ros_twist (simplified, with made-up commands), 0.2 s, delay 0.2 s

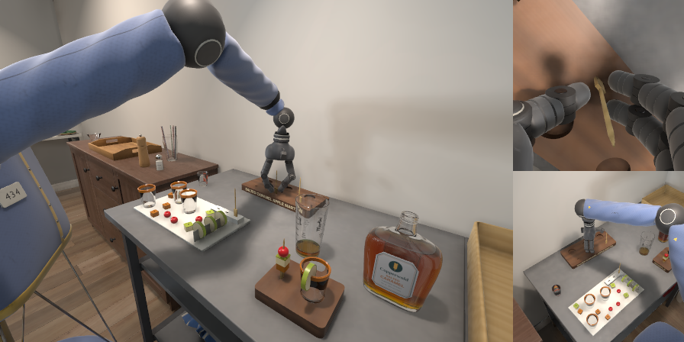R 881 78 50, -8 -2 -100, -94 32 7, 15, tips 0 -20 177, 15 19 178, -15 18 178. Base. Camera 529 -701 401, 31 90 -32, 95 -32 1

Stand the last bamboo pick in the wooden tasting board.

twist: {linear: {x: -0.005, y: -0.002, z: 0.142}, angular: {x: 0.00, y: 0.00, z: 0.00}}
gripper: {position: 0.015}
thumb: {thumb_x: 0.000, thumb_y: 0.000, thumb_z: 0.000}
index: {index_x: 0.000, index_y: 0.000, index_z: 0.000}
middle: {middle_x: 0.000, middle_y: 0.000, middle_z: 0.000}
cmd_vel: {linear: {x: 0.000, y: 0.000}, angular: {z: 0.00}}
